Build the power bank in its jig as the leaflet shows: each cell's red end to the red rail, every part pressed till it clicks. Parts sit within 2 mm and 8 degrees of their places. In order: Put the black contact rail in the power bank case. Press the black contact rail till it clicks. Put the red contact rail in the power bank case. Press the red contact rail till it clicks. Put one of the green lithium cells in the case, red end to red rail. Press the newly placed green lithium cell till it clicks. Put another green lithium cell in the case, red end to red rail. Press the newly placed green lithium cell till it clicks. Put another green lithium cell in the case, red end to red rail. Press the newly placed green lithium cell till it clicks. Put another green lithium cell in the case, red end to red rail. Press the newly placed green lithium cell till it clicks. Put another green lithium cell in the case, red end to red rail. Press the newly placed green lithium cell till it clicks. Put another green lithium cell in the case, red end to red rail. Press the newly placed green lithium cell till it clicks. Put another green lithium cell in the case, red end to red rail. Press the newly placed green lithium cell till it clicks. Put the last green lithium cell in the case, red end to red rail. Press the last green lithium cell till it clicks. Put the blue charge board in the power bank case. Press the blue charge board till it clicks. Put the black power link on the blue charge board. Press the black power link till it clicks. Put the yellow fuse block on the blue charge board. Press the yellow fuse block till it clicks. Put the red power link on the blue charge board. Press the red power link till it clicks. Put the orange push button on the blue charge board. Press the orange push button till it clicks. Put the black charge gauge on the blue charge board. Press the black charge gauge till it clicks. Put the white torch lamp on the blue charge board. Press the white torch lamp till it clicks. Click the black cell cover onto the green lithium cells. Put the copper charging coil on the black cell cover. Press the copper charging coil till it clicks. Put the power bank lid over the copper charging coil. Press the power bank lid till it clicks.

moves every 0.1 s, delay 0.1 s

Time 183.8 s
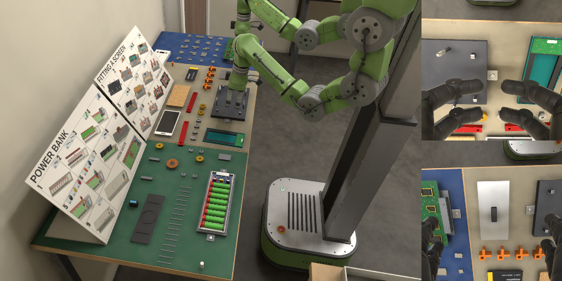C544 R536690596500600500483500401126t518426647i518574647m482574647r482426647e599652559 L525701514488599501484499401019t519517630i518483631m482482630r482517631e587663463

L517499545501501496500
L513499535
L509499523501500499500
L505500510501500499500
L502499502
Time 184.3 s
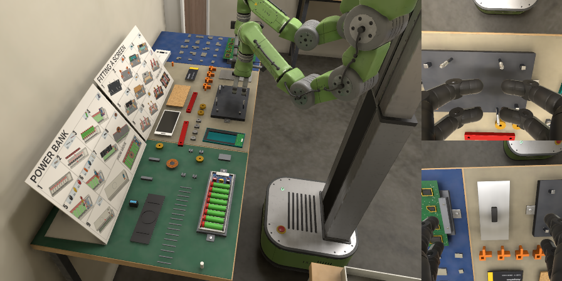C544 R536690596500600500483500401126t518426647i518574647m482574647r482426647e599652559 L532701534492600501483499401019t519517630i518483631m482482630r482517631e583660475

hold
hold
hold
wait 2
L500500498
hold
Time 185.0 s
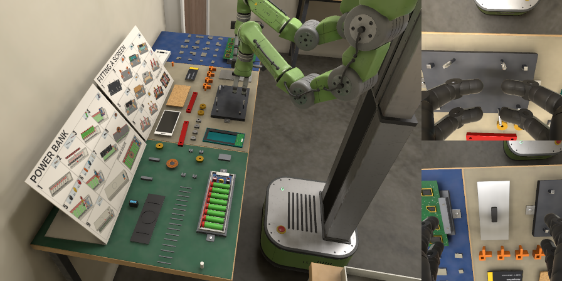C544 R536690596500600500483500401126t518426647i518574647m482574647r482426647e599652559 L532701534493600501483500401019t519517630i518483631m482482630r482517631e583660475

hold
hold
B501498500
B506492500
B512483500
B519474500
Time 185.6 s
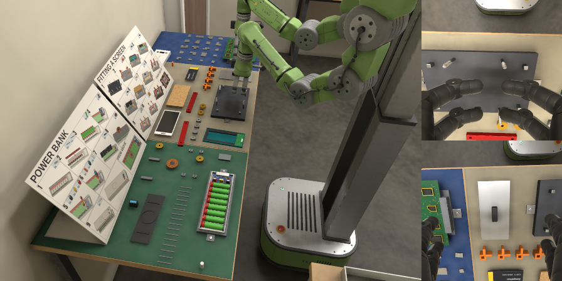C544 R536689596500600500483500401126t518426647i518574647m482574647r482426647e598652560 L531701534493600501483500401019t519517630i518483631m482482630r482517631e582660477

B525467501
B530460501
B533454500
B536449500
B538447500
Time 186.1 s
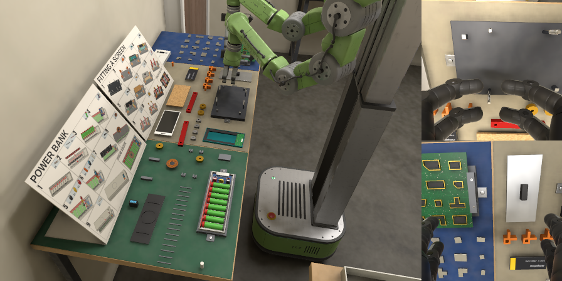C544 R526690615500600500483500401126t518426647i518574647m482574647r482426647e588652581 L522701552493600501483500401019t519517630i518483631m482482630r482517631e571660498

B539446501
B539447501
B538449500
B535452500
B531457500
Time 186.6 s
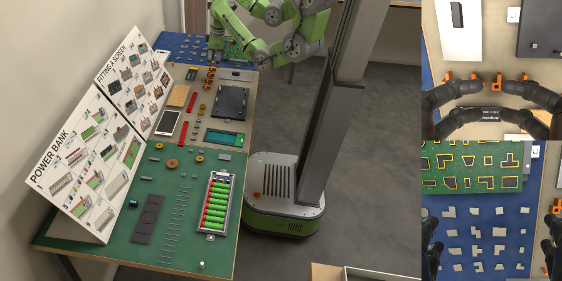C544 R508690650500600500484500401126t518426647i518574647m482574647r482426647e572652613 L504701588493600501483500401019t519517630i518483631m482482630r482517631e556660529

B527463500
B522470500
B516478501
B509487501
hold
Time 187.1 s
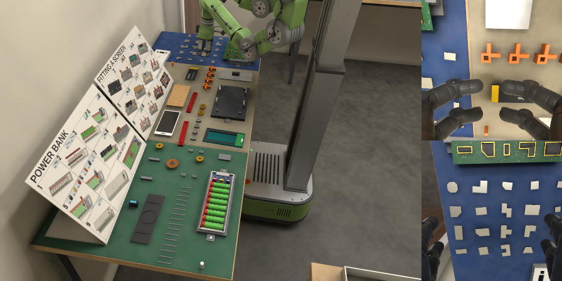C544 R498690671500600500484500401126t518426647i518574647m482574647r482426647e562652633 L494701608493600501483500401019t519517630i518483631m482482630r482517631e546660550

hold
L495500499 B500500500
L485503503
L471506507
L461508509
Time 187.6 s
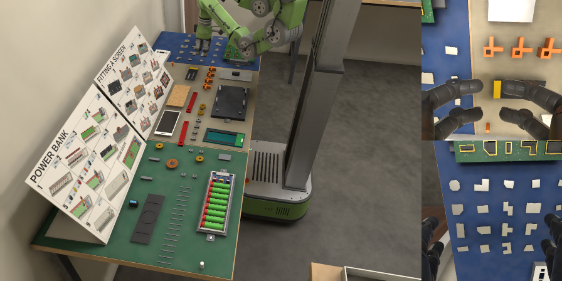C544 R498689671500600500484500401126t518426647i518574647m482574647r482426647e561652635 L492701609493600501484500401019t519517630i518483631m482482630r482517631e543659553

L456506509
L453503507
L452500506
L453499506
L455502507
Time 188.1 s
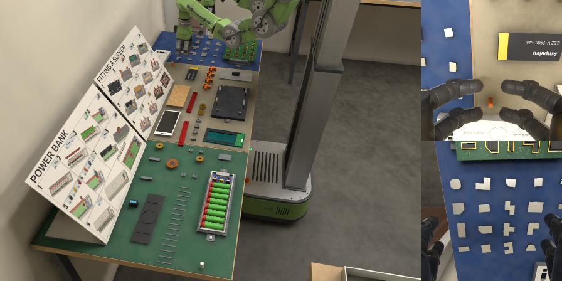C544 R497690672500600500484500401126t518426647i518574647m482574647r482426647e561652635 L466705614494600500484499401019t519517630i518483631m482482630r482517631e527651562

L460506506
L475510504
L490512501
L499509499
L502502498
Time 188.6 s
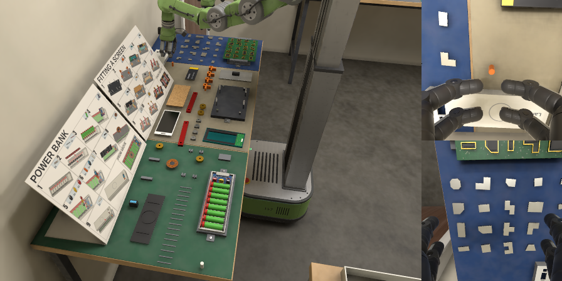C544 R497690672500600500484500401126t518426647i518574647m482574647r482426647e561652635 L449709617494600500484499401019t519517630i518483631m482482630r482517631e513638568

hold
hold
L500505499
L500511500
L500516500
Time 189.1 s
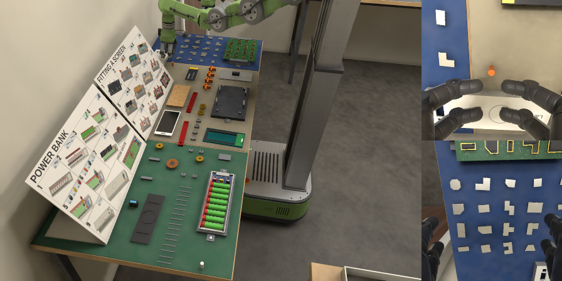C544 R497690672500600500484500401126t518426647i518574647m482574647r482426647e561652635 L449710617493600501484500401019t519517630i518483631m482482630r482517631e513639568

L500519499501500500500
L501515499
L501509499
L501504499
hold
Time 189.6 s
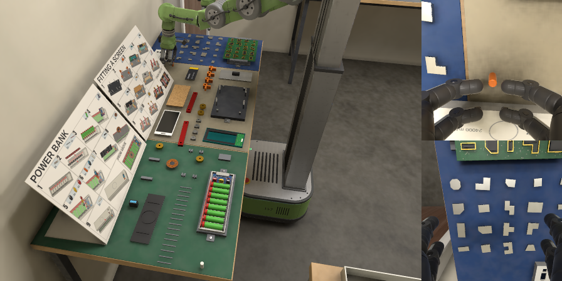C544 R497690672500600500484500401126t518426647i518574647m482574647r482426647e561652635 L449719618493600501484500401019t519517630i518483631m482482630r482517631e511636570

hold
Lt500497500i500503500m500503500r500497500
L502499498t500495500i500505500m500505500r500495500
Lt500495500i500505500r500495500
Lt500496500i500505500m500505500r500495500
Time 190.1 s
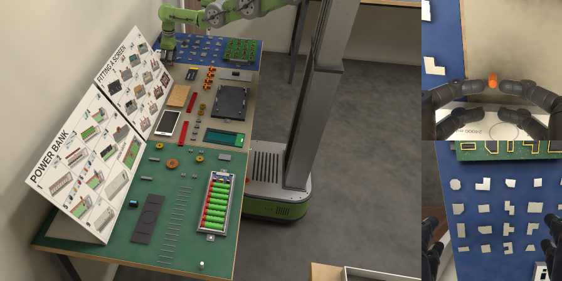C544 R497690672500600500484500401126t518426647i518574647m482574647r482426647e561652635 L449720618493600502484501401012t519514630i518486631m482485630r482514631e511636570

Lt500497500i500505500m500505500r500495500
Lt500497500i500505500m500505500r500495500
Lt500502500i500500499m500505500r500495500
Li500500499m500505500r500495500
Lt500499499i500502499m500501500r500499499
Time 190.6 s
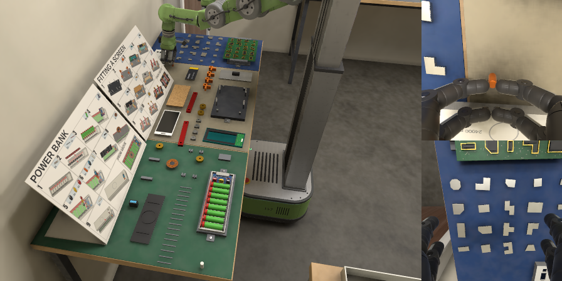C544 R497690672500600500484500401126t518426647i518574647m482574647r482426647e561652635 L449720618493600502484501401007t519512631i518489631m482492631r482507631e511636570

Lt500495498i500506497m500503497r500496497
Li500507497m500504497r500496496
hold
Li500507497r500496498
Lt500496498m500504498r500495498
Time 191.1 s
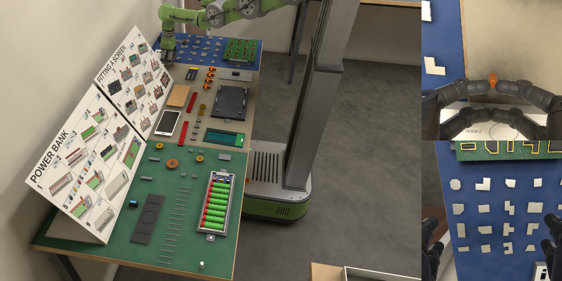C544 R497690672500600500484500401126t518426647i518574647m482574647r482426647e561652635 L449720618493600502484501401005t519511630i518491630m482493630r482506629e511636570

Li500508496m500505497r500494497
L501499498t500495497i500509495m500506496
L501494498t500494497i500510495m500507496r500493496
L501487499
L501474499t500492496i500512494m500509496r500491495
L504465498
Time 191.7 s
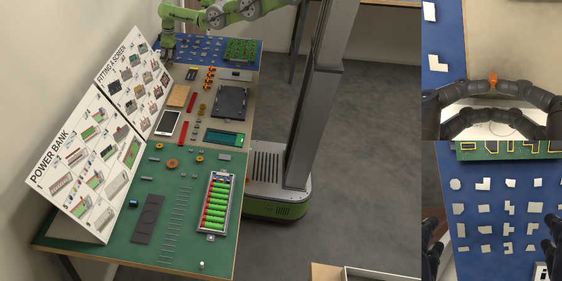C544 R497690672500600500484500401126t518426647i518574647m482574647r482426647e561652635 L449716618493600502484501401004t519511631i518491631m482494629r482505630e512637569

L512461497
L524463495
L538476492
L548490489
L551498483
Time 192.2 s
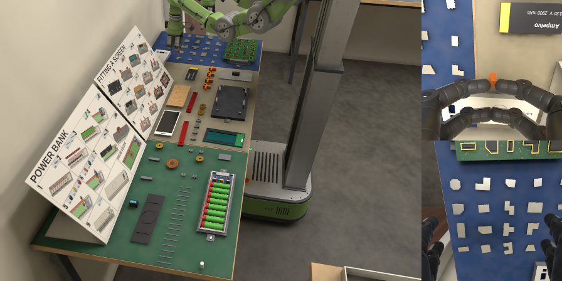C544 R497690672500600500484500401126t518426647i518574647m482574647r482426647e561652635 L461700615492600502484501401004t519511631i518491632m482494630r482506630e521646564

L547499475
L538500465
L528501456
L519501450
L514501448
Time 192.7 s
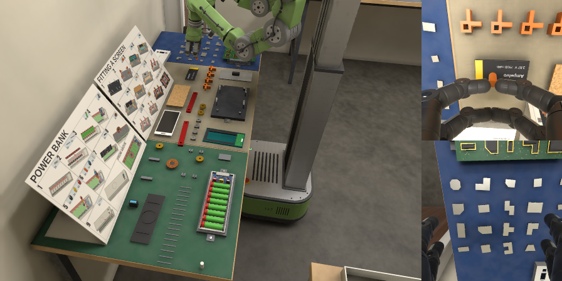C544 R497690672500600500484500401126t518426647i518574647m482574647r482426647e561652635 L481699598492600503483501401004t519511631i518491632m482494630r482506630e540659549

L511501449
L510501453
L508500463
L505500475
L502501487
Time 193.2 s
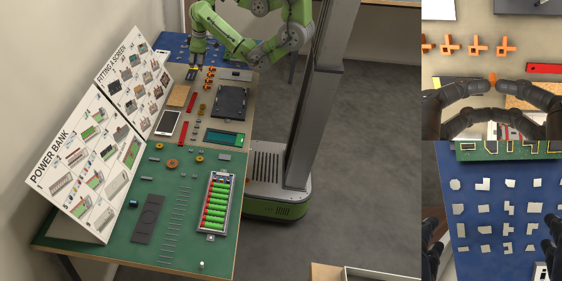C544 R497690671500600500484500401126t518426647i518574647m482574647r482426647e561652635 L486700575493600503483501401004t519511631i518491632m482494630r482506630e552663535

L501500496500500500500
hold
Li500512492m500509495
L501500499
B499504500
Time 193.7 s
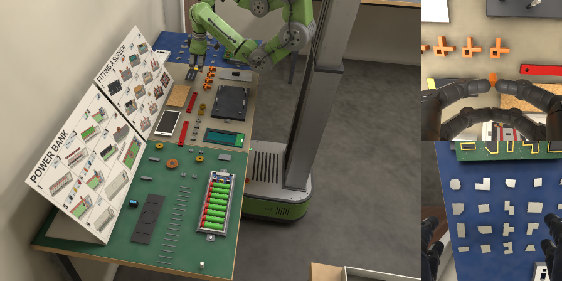C544 R497690672500600500484500401126t518426647i518574647m482574647r482426647e561652635 L487700573493600502483501401004t519511631i518491631m482494630r482506630e553663533

B496510500
B493517500
B491525500
B489532500
B486538500
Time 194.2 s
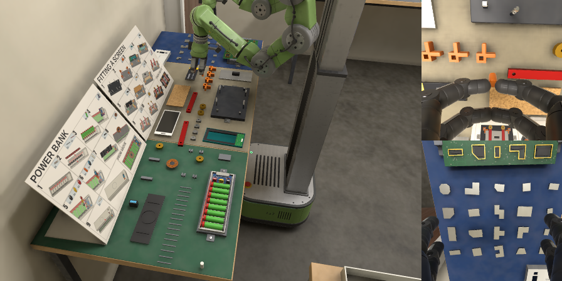C544 R499690663500600500484500401126t518426647i518574647m482574647r482426647e562652628 L488700564493600502483501401004t519511631i518491631m482494630r482506630e555663526

B484544501
B482549501
B481554500
B479558500
B478562501
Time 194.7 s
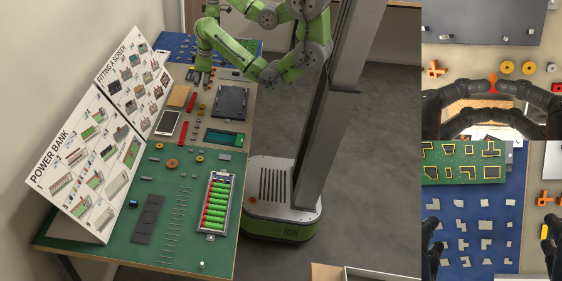C544 R504690635500600500484500401126t518426647i518574647m482574647r482426647e567652602 L493700537493600502484501401004t519511631i518491631m482494630r482506630e559663500

B476564501
B476566500
B476567500
B476567501
B475567501
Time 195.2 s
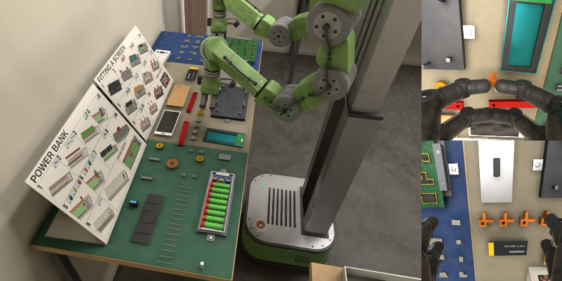C544 R510690602500600500484500401126t518426647i518574647m482574647r482426647e574652566 L500700503493600502484501401004t519511631i518491631m482494630r482506630e566663464

B476566501
B477564500
B478560500
B479557500
B481552501
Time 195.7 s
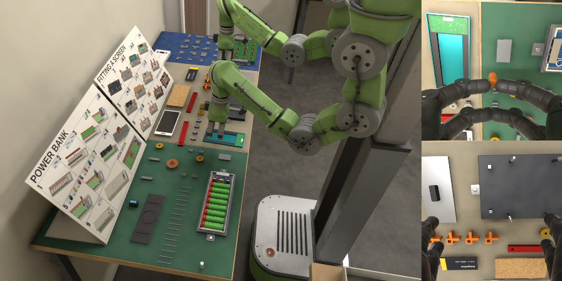C544 R518690561500600500484500401126t518426647i518574647m482574647r482426647e581652529 L508700462493600503484501401004t519511631i518491631m482494630r482506630e573663427

B483547501
B485542500
B487536500
B489530500
B491523500
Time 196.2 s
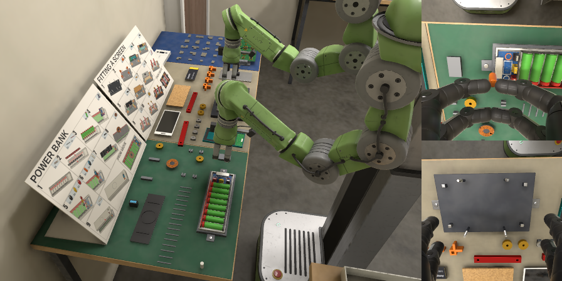C544 R522690537500600500484500401126t518426647i518574647m482574647r482426647e585652503 L512700438493600503484502401004t519511631i518491631m482494630r482506630e578663401

B494515500
B497508501
hold
hold
hold
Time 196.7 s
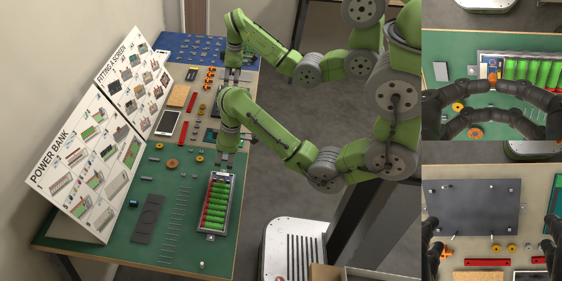C544 R523690530500600500485500401126t518426647i518574647m482574647r482426647e587652495 L514700432493600503484501401004t519511631i518491631m482494630r482506630e580663393

hold
hold
hold
hold
hold
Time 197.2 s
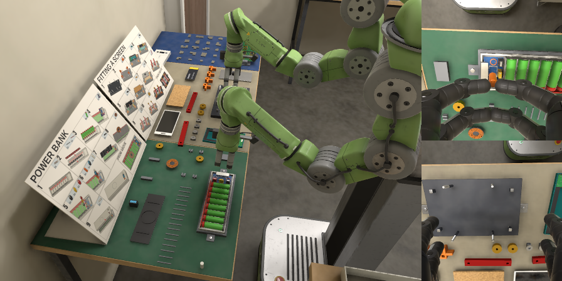C544 R523690531500600500485500401126t518426647i518574647m482574647r482426647e587652495 L513700432493600502484501401004t519511631i518491631m482494630r482506630e580663393

hold
L501506500
L501513499
L500522499500501500500
L500527499
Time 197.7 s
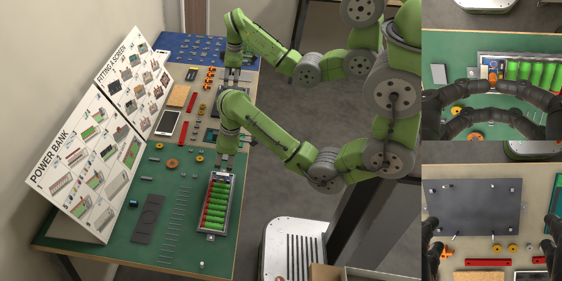C544 R523690531500600500485500401126t518426647i518574647m482574647r482426647e587652495 L514703432493600502484501401004t519511631i518491631m482494630r482506630e581664393

L501524499
L501517499
L501509499
hold
Li501513491
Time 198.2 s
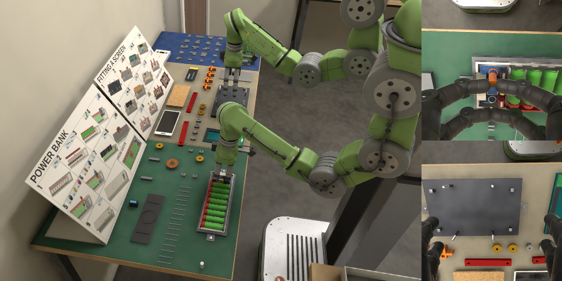C544 R523690531500600500485500401126t518426647i518574647m482574647r482426647e587652495 L513714432493600502483501401004t519511631i518491631m482494630r482506630e582667392

hold
L501500500499500500500
L501501500498500499500
L500503500497500498500
L500505499
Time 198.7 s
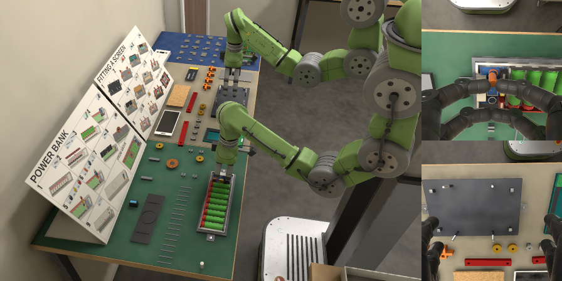C544 R523690531500600500485500401126t518426647i518574647m482574647r482426647e587652495 L513714432494600500484499401004t519511631i518491631m482494630r482506630e582667392

L501507499498501499500i501512491
Li501512491
L501501500500500500500i501512492
hold
hold
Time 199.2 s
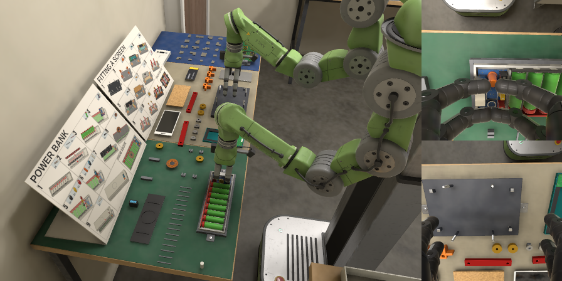C544 R523690531500600500485500401126t518426647i518574647m482574647r482426647e587652495 L513716432496600498483497401004t519511631i518491631m482494630r482506630e581667393

Lt500495497i501510494m500507496r500493496
Lt500498499i500503498m500502499r500497499
Lt500501500i500499500m500499500r500501500
Li500498500
Lt500503500i500497500m500498500r500502500
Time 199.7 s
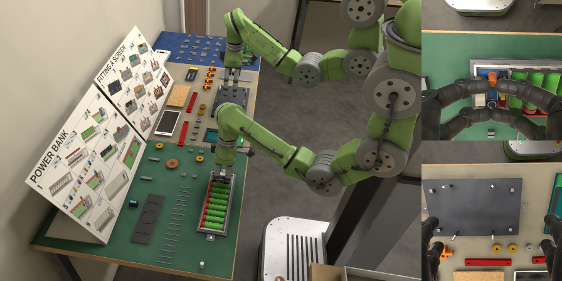C544 R523690531500600500485500401126t518426647i518574647m482574647r482426647e587652495 L513716432496600498483497401005t519511631i518491631m482493630r482507631e581667393

Lt500503500i500497500m500498499r500502499
Lt500506500i500494500m500493500r500507500
Lt500503500m500493500r500508500
Lm500494501
Li500499500
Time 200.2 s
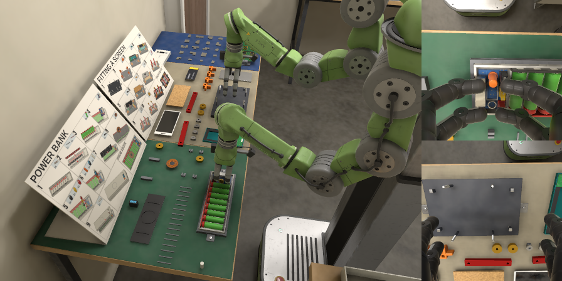C544 R523690531500600500485500401126t518426647i518574647m482574647r482426647e587652495 L513716432496600498483497401016t519517631i518484631m482486630r482514630e581667393

L501499499
L501496498502500501500
L501494498503500502500
L501495498
hold
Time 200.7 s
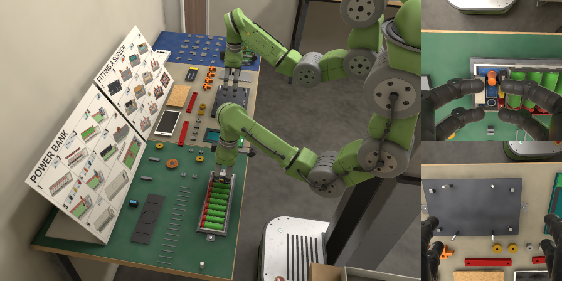C544 R523690531500600500485500401126t518426647i518574647m482574647r482426647e587652495 L513715432494600501483500401017t519516631i518484631m482485631r482516630e582667392

hold
Lt499496499i500503499m500503500r500498500
Lt499494499i500506499m500505500r500495500
Lt500494500m500505500
Li500505500m500505500r500495500
Lt500497500i500505500m500505500r500495500
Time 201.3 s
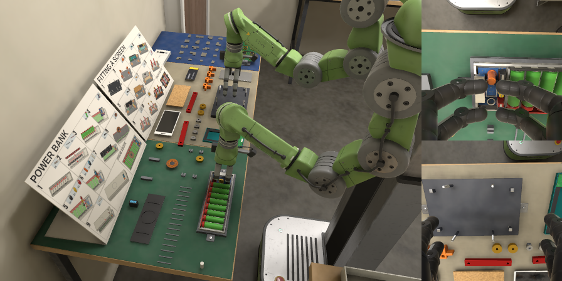C544 R523690531500600500485500401126t518426647i518574647m482574647r482426647e587652495 L513715432494600501483500401007t518511630i518488630m482488631r482512630e582667392

Lt500497500i500505500m500505500r500495500
Lt500496500i500505500m500505500r500495500
Lt500496500r500496500
Lt500499498i500503498m500504498r500496498
L500501500t500498498i500504497m500505497r500496497
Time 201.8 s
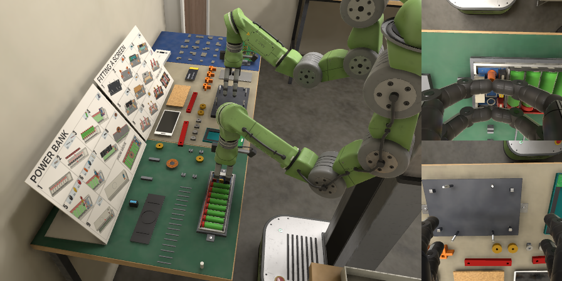C544 R523690531500600500485500401126t518426647i518574647m482574647r482426647e587652495 L513715432494600501483500401000t518507631i518494631m482494632r482507631e582667392

L500503499r500496497
L501506499i500504499r500496498
L501508499i500504499
L501509499t500496498i500508497m500508496r500492496
L502511499t500490494i500516490m500517488r500483489
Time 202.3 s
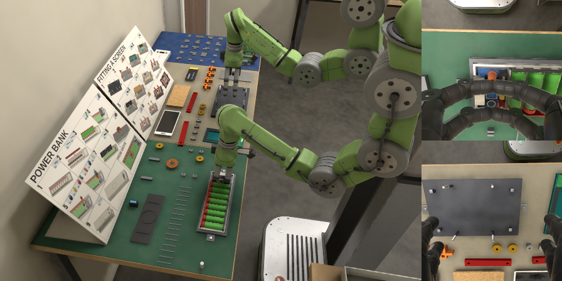C544 R523690531500600500485500401126t518426647i518574647m482574647r482426647e587652495 L513716432494600501483500401000t518507629i518495630m482494631r482506631e582668392

L502512498t500485490i500522484m500524481r500476481
L502512498t500485491i500522485
Lt500485492
Lr500477482
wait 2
L502502498t500482489i500526481m500528476r500473477
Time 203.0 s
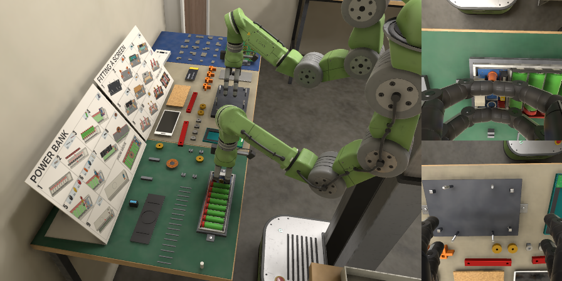C544 R524690531500600500485500401126t518426647i518574647m482574647r482426647e587652495 L513717432494600501483500401000t518506627i518495627m482495630r482505630e581668393

L502494498r500473476
L499488498t500489493i500518487m500519484r500481484
L493483497t500503499i500500496m500501495r500499495
L481485493501500502500t500513501i500487501m500487500r500513500
L467489488501500503500t500514502i500485502m500486502r500514502
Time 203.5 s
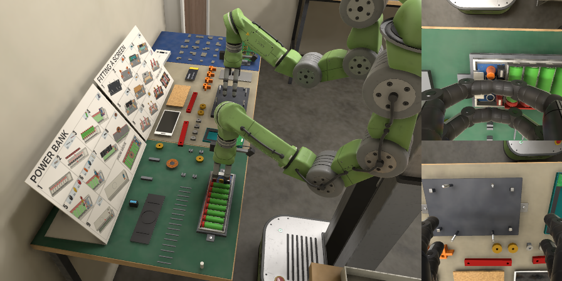C544 R523690531500600500485500401126t518426647i518574647m482574647r482426647e587652495 L512713431494600501483500401000t519506629i518495629m482495629r482505629e580667393

L457494485500500503500t500510502m500488503r500512503
L452498484500499503500m500494501
L451499483500499503500
L452499483500500504500
L454499483501500504500
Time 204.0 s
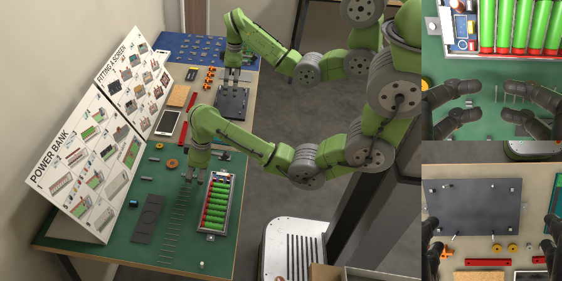C544 R523690531500600500485500401126t518426647i518574647m482574647r482426647e587652495 L489710424490599501484500401023t519519631i518481631m482481631r482519631e566663396

L453499483501499504500
L452499483501499504500
L452499484500500504500
L453499484500500504500
L453499484501500504500
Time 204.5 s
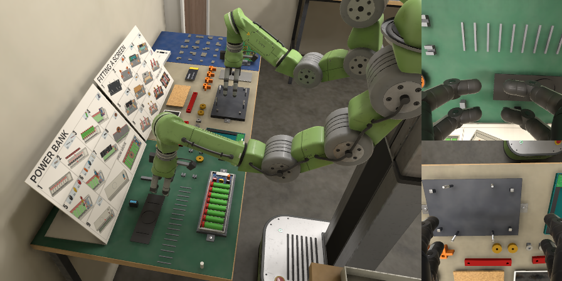C544 R523690531500600500485500401126t518426647i518574647m482574647r482426647e587652495 L462710415485599502484500401023t519519631i518481631m482481631r482519631e547656396

L455499484501500504500
L460499485500499504500
L470499489500499504500
L480498493
L491498497
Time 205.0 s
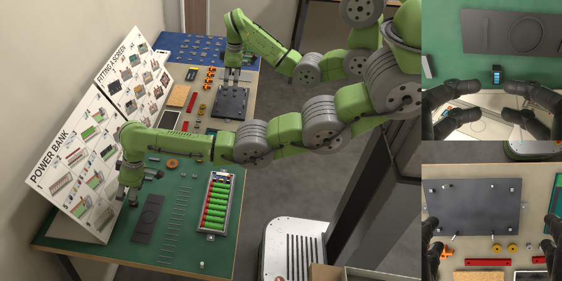C544 R523690531500600500485500401126t518426647i518574647m482574647r482426647e587652495 L441710408480598503485500401023t519519631i518481631m482481631r482519631e529642395

L498499499
hold
hold
hold
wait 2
L502499501
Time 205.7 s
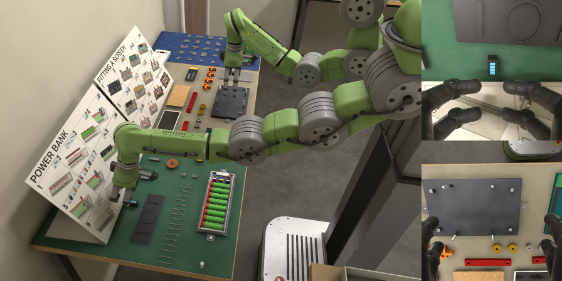C544 R523690531500600500485500401126t518426647i518574647m482574647r482426647e587652495 L437710406479598503485499401023t519519631i518481631m482481631r482519631e526639394

hold
hold
hold
L501504499
L501510498
